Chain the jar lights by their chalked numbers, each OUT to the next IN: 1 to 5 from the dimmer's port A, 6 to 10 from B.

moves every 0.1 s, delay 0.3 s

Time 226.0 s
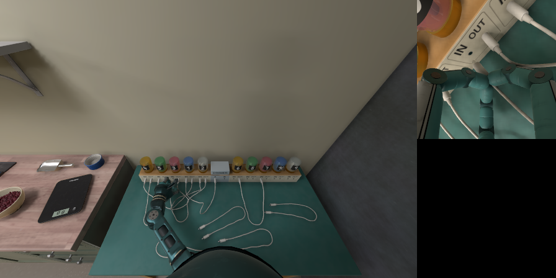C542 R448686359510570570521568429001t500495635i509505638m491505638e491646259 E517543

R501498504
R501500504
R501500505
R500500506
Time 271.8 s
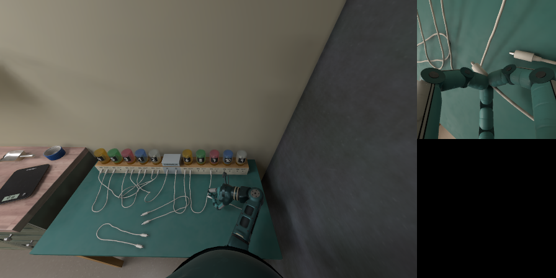C542 R508684340445581520576559472001t500494633i509505636m491505637e518645266 E517543

R491497510506513502500t500507495i485491487m515491487
R489497511508516502500
R488497512508517502500t500508495i484490486m517490486
R489498512508517503500t500509494i483490485m517490485
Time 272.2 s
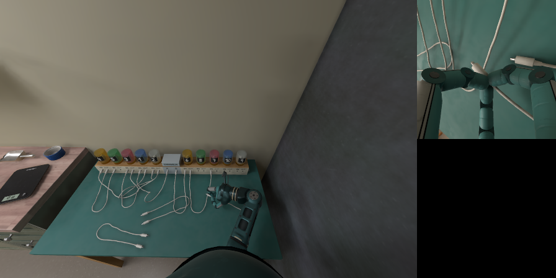C542 R505683343446579530572562467001t500494634i509505637m491505637e515646262 E517543

R490498513508517502500
R490497512508517502500t500510493i481489483m519489483
R490496511507518502500
R491496511507518502500t500511492i480489481m520489481
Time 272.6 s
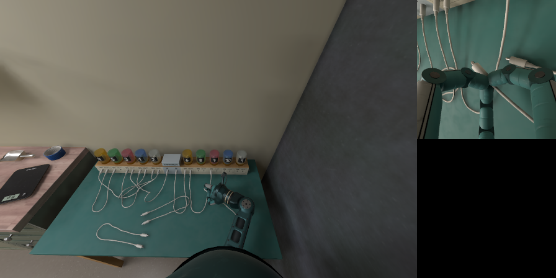C542 R501682349453573550561568458001t500495634i509505637m491505637e509648252 E517543

R492496511507518502500
R492496511507518502500t500512491i479488479m521488479
R493496512505518501500
R494495512504519501500t500513490i478487478m522487478
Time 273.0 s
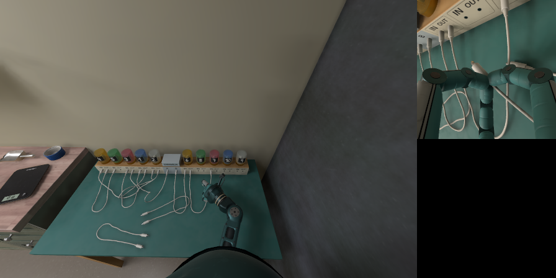C542 R498680354467566567548573452001t500495634i509505638m491505638e505648243 E517543

R495495513503519500500
R495498514501519500500t500513489i477487476m523487476
R496502517498519499500
R497508519495518498500t500514489i476486475m524486475
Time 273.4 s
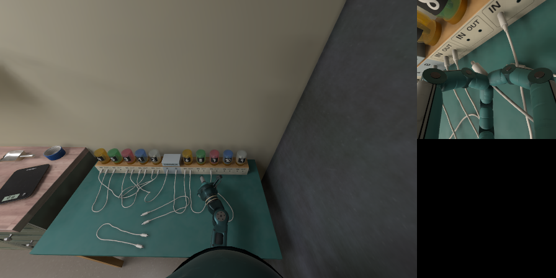C542 R495678359485561578533578446000t500495634i509505638m491505638e505648239 E517543

R498512520493516498500t500515488i475486474m525486474
R499516519492513498500
R500516515492509498500t500515487i474485472m526485472
R501512510494506498500
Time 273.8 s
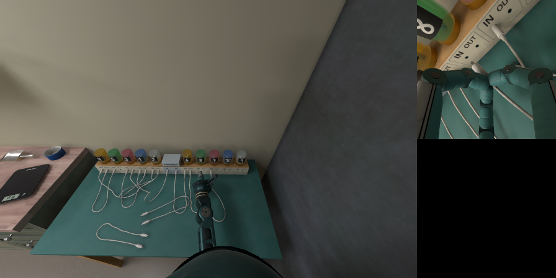C542 R494680366506564577519575436000t500495634i509505638m491505638e505648248 E517543

R500507506496503499500t500516486i473485470m527485470
R500503503
Rt500517485i473484468m528484468
hold
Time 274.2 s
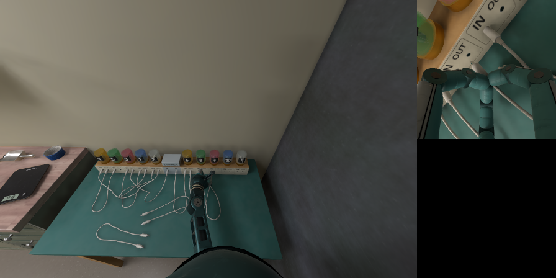C542 R494686371517571569513567427000t500495634i509505638m491505638e502648256 E517543

hold
hold
hold
Ri472484468
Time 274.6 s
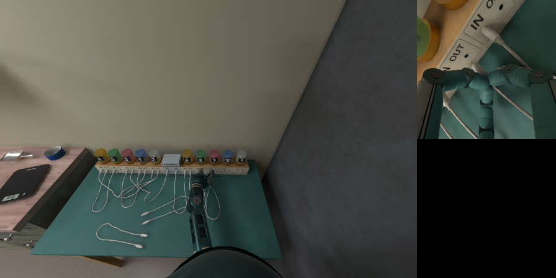C542 R494687372517571568513567427000t500496634i509505638m491505638e502648256 E517543

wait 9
R501499504498500500500
R501499508497500500500
R500499509
R500500507
R500499506
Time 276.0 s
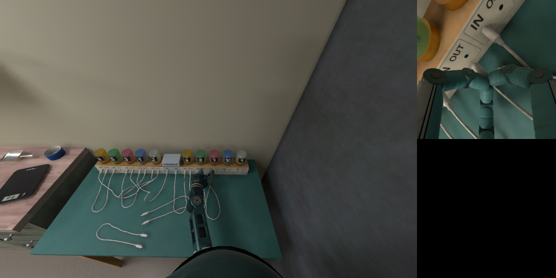C542 R494686373517572567513566426000t500496634i509505638m491505638e502647258 E517543

R500499507
R500499510
R500499513
R500499514
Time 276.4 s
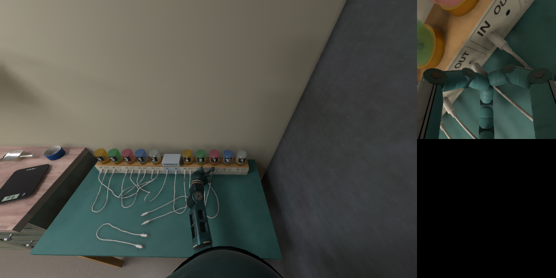C542 R495686376517573566513565425000t500496634i509505638m491505638e501647261 E517543

R500498515
hold
hold
R500498505
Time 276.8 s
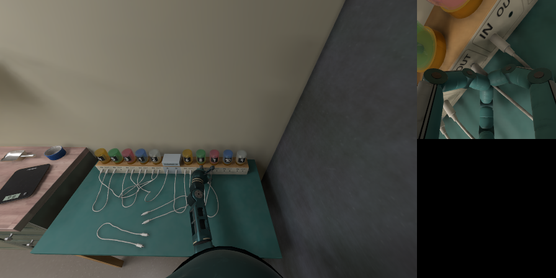C542 R495686379517573566512565425000t500497633i509505638m491505638e501646265 E517543

R500498501
hold
R500499501
hold
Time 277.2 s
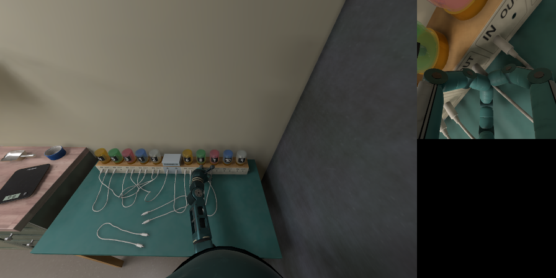C542 R495686378517573566513565425000t500497633i509505638m491505638e501646263 E517543

hold
R501499501t500514488i474485472m526485472
R500499500t500503496i486492485m514492485
R500499498t500489502i501501496m499501496
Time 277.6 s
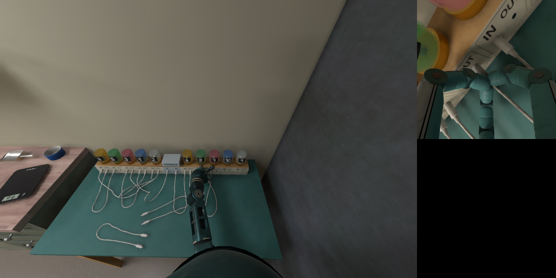C542 R494686378517573566513565425000t500497633i509505638m491505638e501646263 E517543

R500500497t500485503i508504498m492504498
R500499495t500486504i509505500m491505500
R500496494m492504501
R500492493i503502501m497502501
R500489491
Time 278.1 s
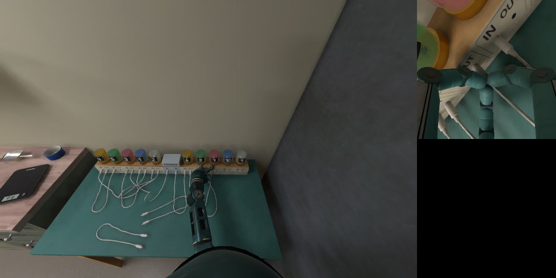C542 R494686377517573566513565425013t500485636i513507635m487507635e501647261 E517543

R499486486t500500499i499500500m501500500
R499483484
R501486487503498500500
R503491493507496500500
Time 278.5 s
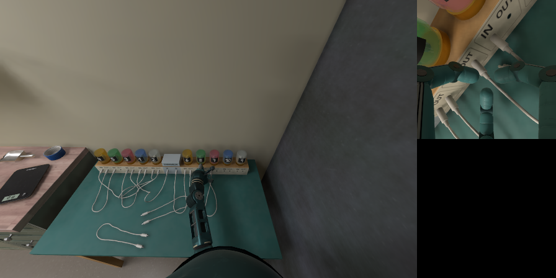C542 R494683374517573566513565425024t500480637i517510637m482510637e502647257 E517543

R507494497511494499500
R509494499512492499500
R512495501510489499500
R515495503508488499500
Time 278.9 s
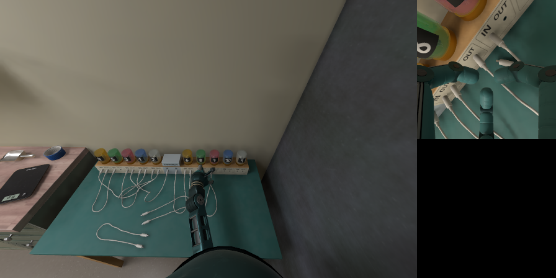C542 R495677370515569571515570430023t500480636i517510637m483510636e504648251 E517543

R518494505504487498500
R518495505500486497500
R517496505497487497500
R515495505496489498500
